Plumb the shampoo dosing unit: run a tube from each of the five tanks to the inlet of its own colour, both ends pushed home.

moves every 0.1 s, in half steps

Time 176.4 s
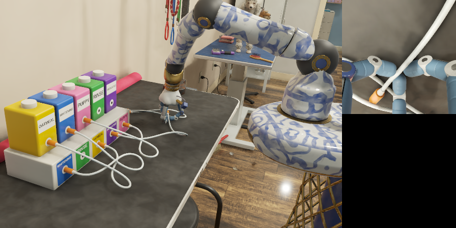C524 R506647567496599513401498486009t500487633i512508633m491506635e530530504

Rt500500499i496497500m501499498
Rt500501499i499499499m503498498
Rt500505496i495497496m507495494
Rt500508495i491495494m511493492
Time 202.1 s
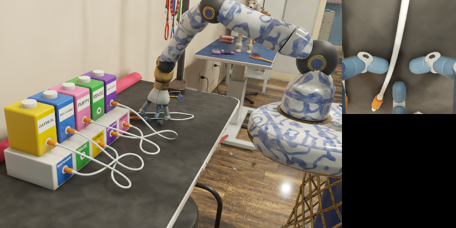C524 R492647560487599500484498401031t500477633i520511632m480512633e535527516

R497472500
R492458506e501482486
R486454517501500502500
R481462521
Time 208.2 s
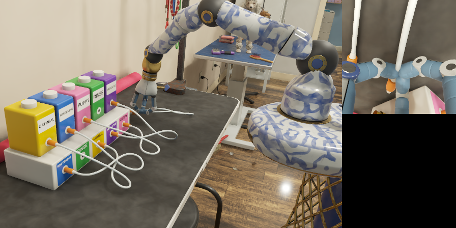C524 R479639561486599499498498400000t500492632i509503630m498507631e534529515

Ri487495491
Rm510489490
R500496500e498500494
R500480500498502501500e501488492
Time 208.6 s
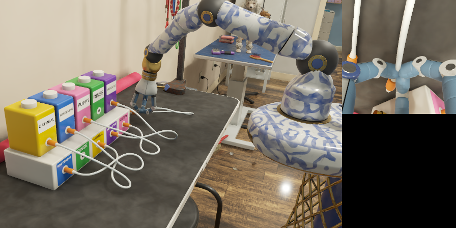C524 R479639561486599499498498400000t500493633i508503630m498506631e534529515

R500458500
R501430502501504502500
R503410497501506502500
R507400486500510503500t500513490i486494489m512488487
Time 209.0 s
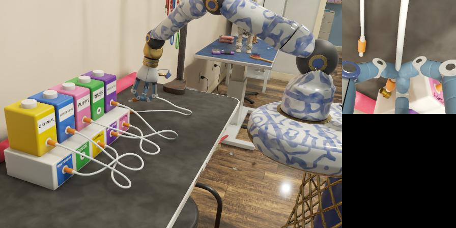C524 R479623560483599500494498400000t500493633i508503630m498506631e536520512

R512402474500512503500t500515488i483492486m514486484
R523430441500514503500t500517486i480491483m517485481e528424440
R529466410501516504500t500519484i478490480m519484478e526432426
R516486392502520506500t500521481i476488476m521482473e522446418
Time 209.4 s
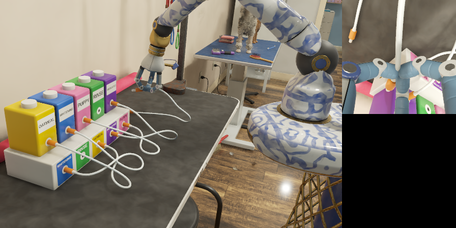C524 R483610546479598502482499402000t500493632i508502630m498506631e543503500

R498496389502524506500t500522479i474487473m523481470
R479502389502528506500t500522479
R465502391502528506500
R453500398502528506500
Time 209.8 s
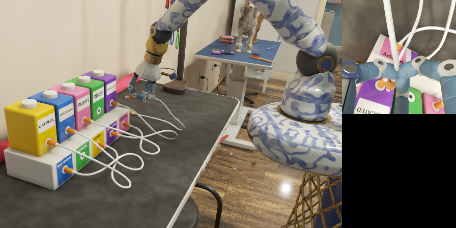C524 R478610523475596509463499407000t500494632i508502630m499506631e545498482

R442502407505528506500
R428506424505528506500t500520483i477490478m520483476e476546413
R424512444505526506500t500517486i481492483m517485481e469560426
R442528465504518505500t500513490i485494489m513487487e471558456
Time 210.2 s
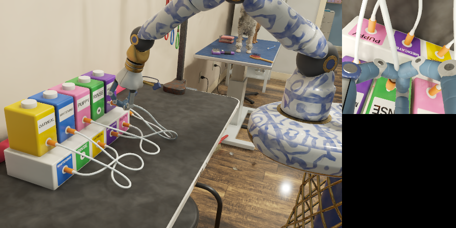C524 R463611509473595518446500416000t500494633i508502630m499506631e540507465

R466542482501510504500t500515488i483493486m515486484e476546481
R485542494500504503500t500517485i480491482m517485480e483532496
R497532500t500515488i482493486m515486484e488518502
R501516502i483493486m514486484e495506504
